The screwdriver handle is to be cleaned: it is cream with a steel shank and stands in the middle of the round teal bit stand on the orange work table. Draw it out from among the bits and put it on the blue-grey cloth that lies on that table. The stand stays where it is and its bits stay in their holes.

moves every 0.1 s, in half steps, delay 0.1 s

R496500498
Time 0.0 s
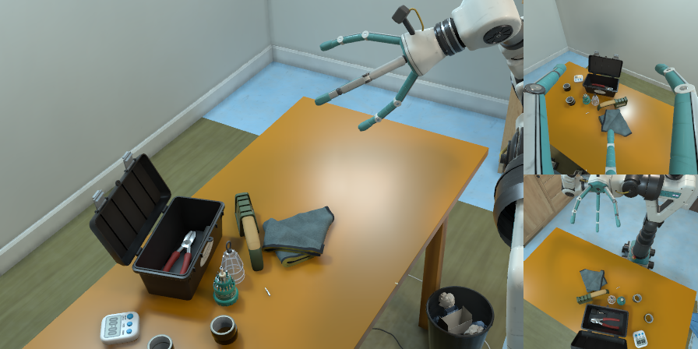C538 R523659509415550515536535586175t500404700i583548700m417548700e630682545

R487506495502498498500t500506500i495497500m505497500
R475516490505496493500t500512500i490494500m510494500
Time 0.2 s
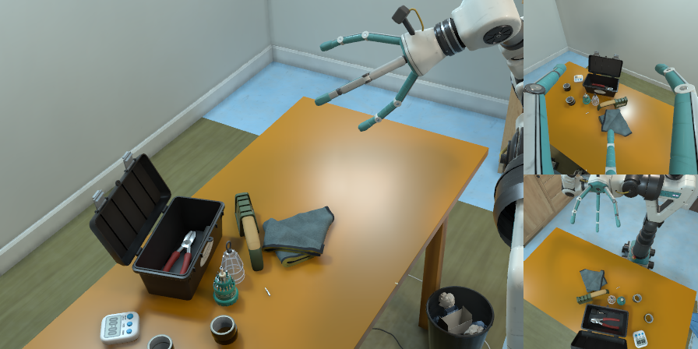C538 R523659509414550515536535586175t500404700i583548700m417548700e630682545

R452534483509492487500t500512500i490494500m510494500
R433550474512490483500t500511500i491495500m509495500
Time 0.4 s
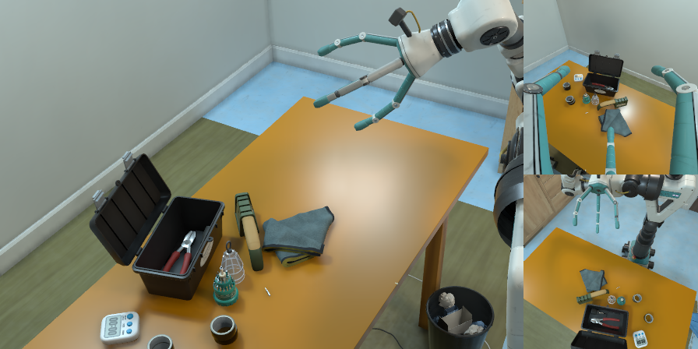C538 R521660509415551515535534587160t500413700i575543700m425543700e630681545

R414564468516486478500t500511500i490495500m510495500
R404576461520484476500t500511500i490495500m509495500
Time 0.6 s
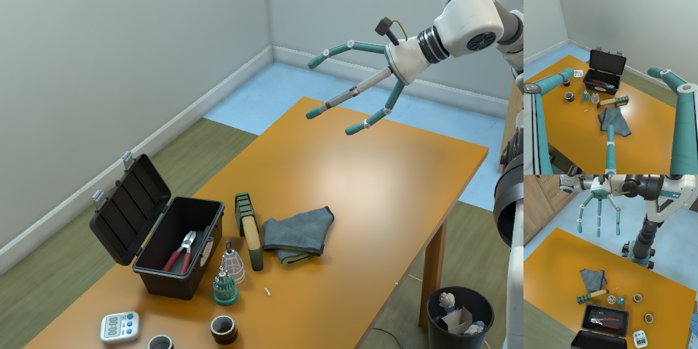C538 R516664507417555514534529589148t500420700i570540700m430540700e630675546

R397584458519482472500t500511500i491495500m509495500
R395588454521482472500t500511500i491494500m509494500
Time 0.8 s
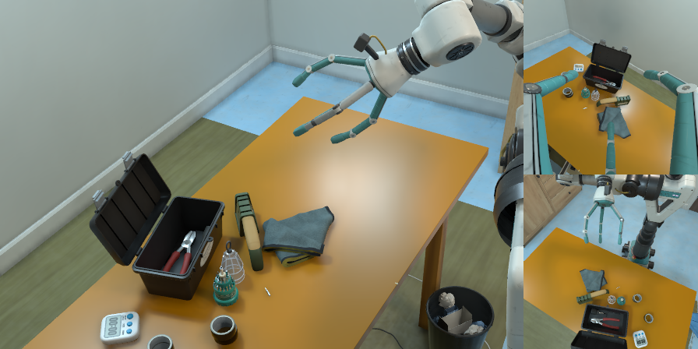C538 R509671504421560514532521592133t500428700i563537700m437537700e628664547

R397590452521482472500t500511500i491494500m509494500e404322481
R399592450521482472500t500511500i490494500m510494500
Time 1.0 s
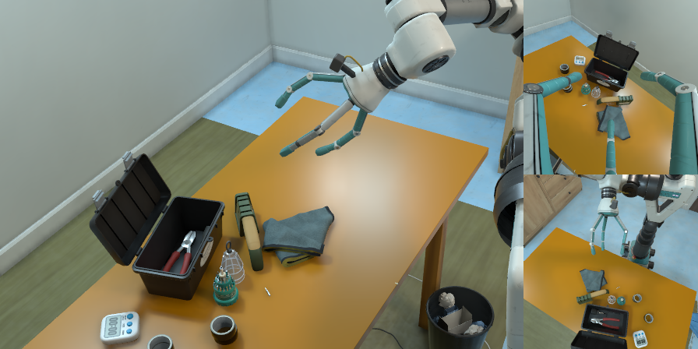C538 R501678501425565514529513595119t500435700i557533700m442533700e624648547

R400596446521480472500t500511500i490495500m510495500
R402598445521480472500t500511500i490494500m510495500
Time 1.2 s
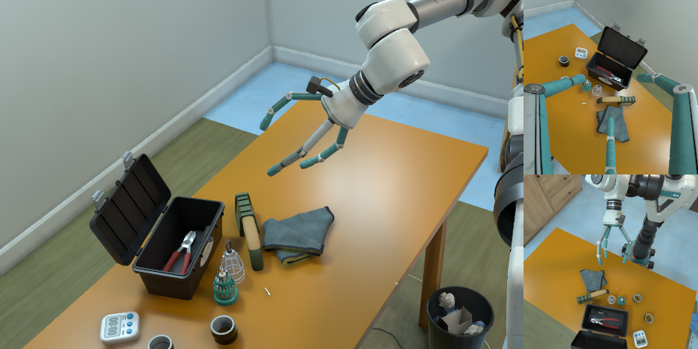C538 R492687496431571515524503597101t500444700i550529700m450529700e607626542

R404600443519480472500t500512500i490494500m510494500
R408600443519480472500t500512500i490494500m510494500e325438439
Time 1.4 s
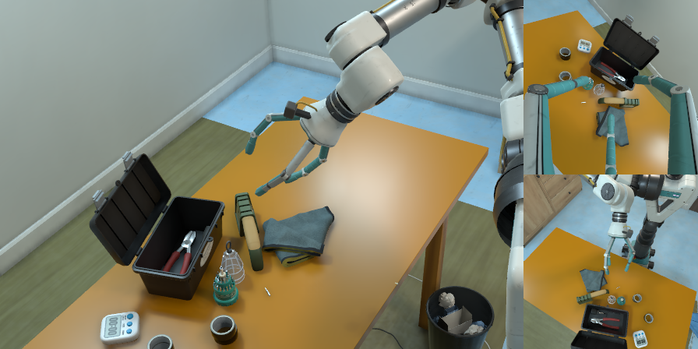C538 R486694493435575515520498598090t500450700i545526700m455526700e600620540

R410604445521480472500t500512500i490494500m510494500e324478447
R414608448521480472500t500512500i489494500m510494500e327528463
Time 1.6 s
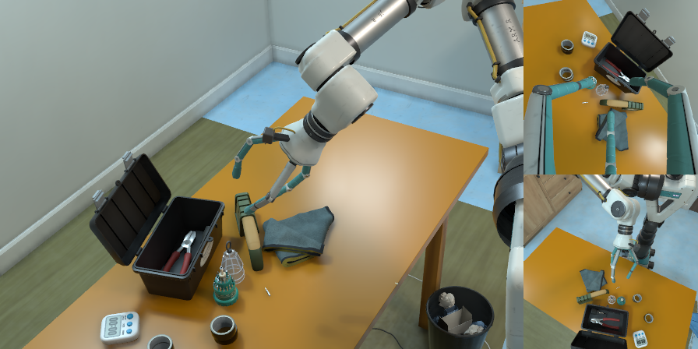C538 R478704488442580517513489599071t500460700i537521700m463521700e578612532

R419610456520482474500t500512500i489494500m511494500e341562474
R426612465518484476500t500512500i489494500m511494500e360582482
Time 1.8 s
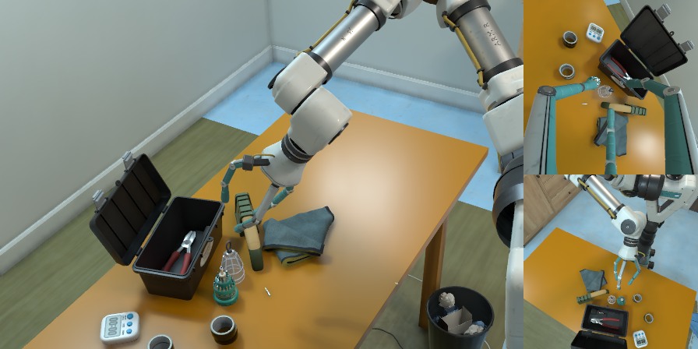C538 R471713484448583519507482598055t500468700i530517700m469518700e564616529

R437608474514488481500t500506500i495497500m510494500e386578483
R448600483511490487500t500504500i495497500m505497500
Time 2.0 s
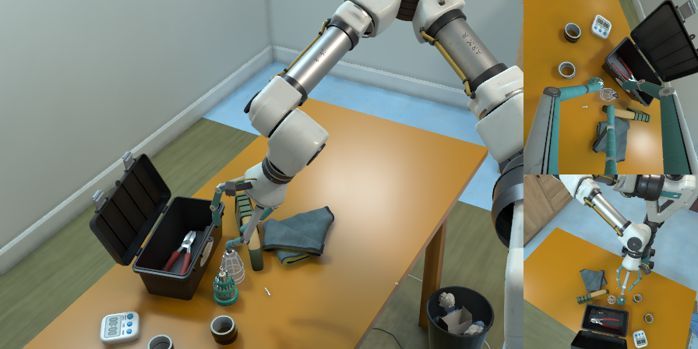C538 R467720483451585520503479598044t500474700i525515700m475515700e558619528

R461584490t500504499i496498499m503498499
R474566497504496496500t500509498i489493497m509495497e461544496
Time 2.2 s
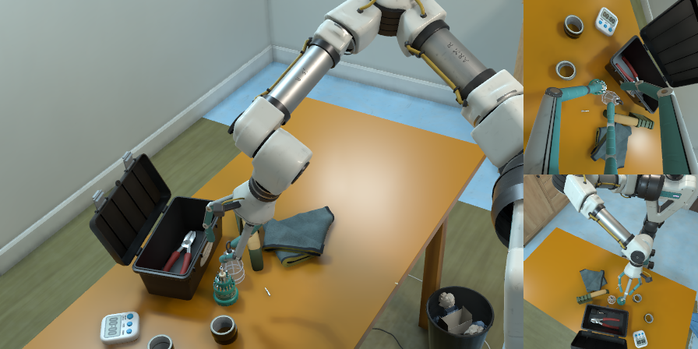C538 R462730481454586521499476597037t500476700i522513700m478513700e547627525

R484544500t500499500i499499500m501500500
Rt500497501
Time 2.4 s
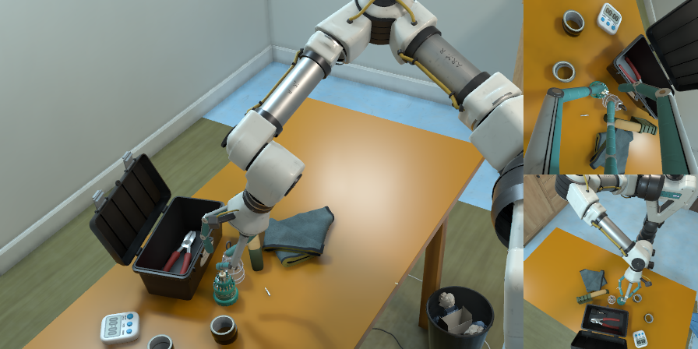C538 R461734481455587522498475597026t500481699i517509698m483510698e544630525

hold
hold
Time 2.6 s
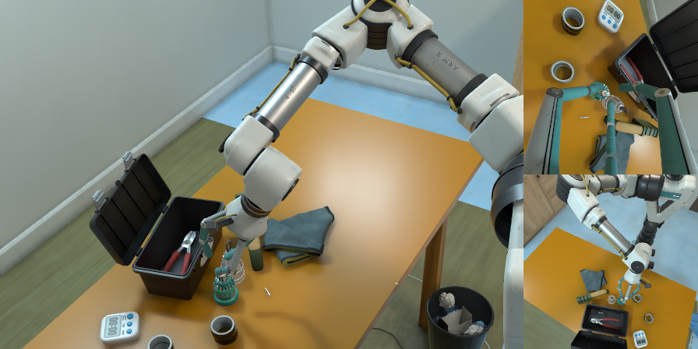C538 R460735482455587522498475597034t500476700i520511699m480512699e544630525

Rm499500500
hold
hold
R502498496
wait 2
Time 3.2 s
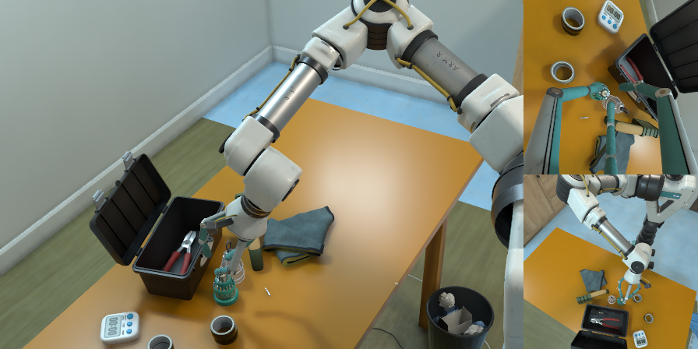C538 R460735481455587521498475597035t500476700i521512700m479512700e544631525

hold
R502508504t500504500i497498500m503498500
R503518512500500502500t500506500i495498500m504497500
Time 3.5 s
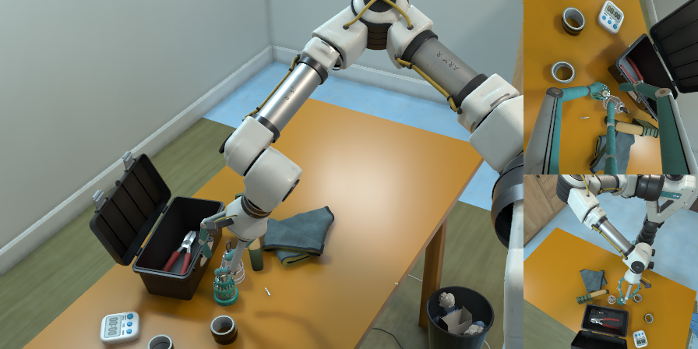C538 R460735481455587522498475597034t500477700i520511700m480512700e544631525

R503528514t500506500i495498500m504497500
R503532512t500504500i495498500m504498500
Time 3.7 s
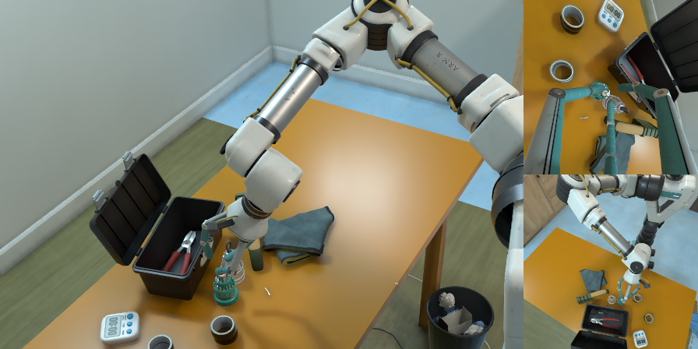C538 R460737482455587522498475597027t500481700i517510700m482510700e544631525

R503532506t500505498i495497498m506497498
R502530502t500511496i487492495m514493495e497524508
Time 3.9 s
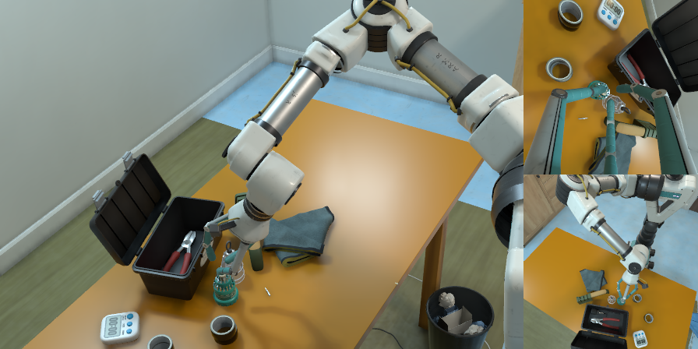C538 R461740484455586521498475597020t500484699i514508699m485508699e544633526

R502526500t500499500i500499500m501500500e497520506
R500522500t500496502i504502502
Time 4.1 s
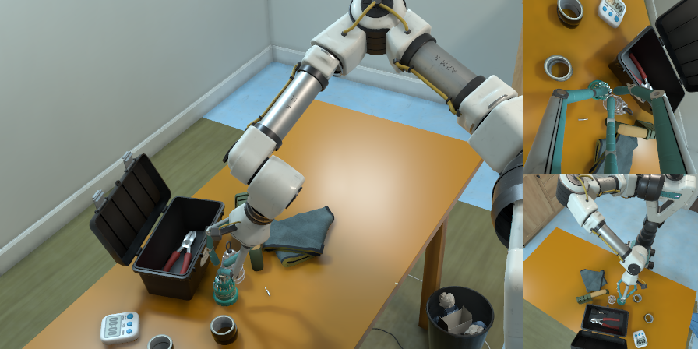C538 R461742484455586521498475597005t500490697i507504697m493505696e543635527

hold
hold
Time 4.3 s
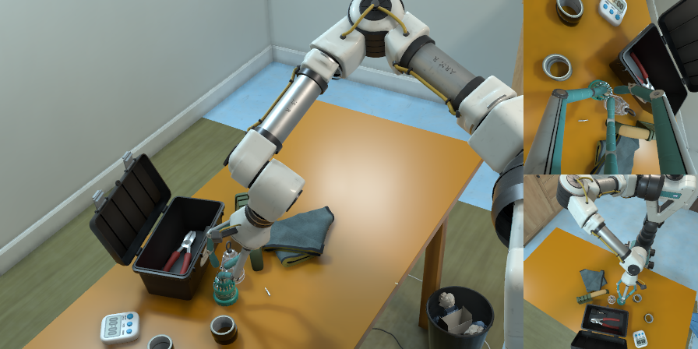C538 R461744484455586521498475597017t500485699i513507699m488508699e543635527

hold
hold
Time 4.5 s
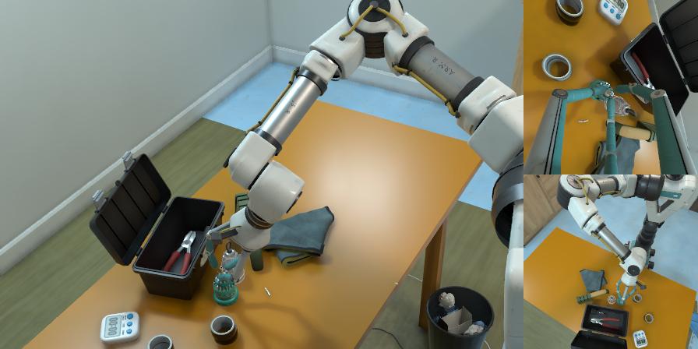C538 R461744484455586521498475597019t500484700i514508699m487508699e542636526

Rt500503500i498499500m501499500
R502500496t500505500i496498500m503498500
Rt500505500
Rt500505500i496498500m503498500
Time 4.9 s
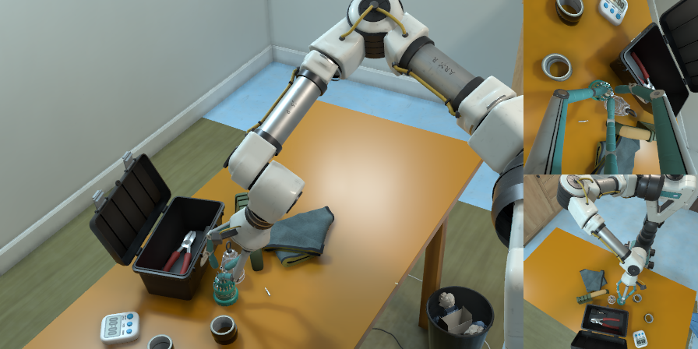C538 R461744484454586521498475597015t500487700i512507699m488507699e542636526

Rt500505500i496498500m503498500
Rt500505500i496498500m503498500
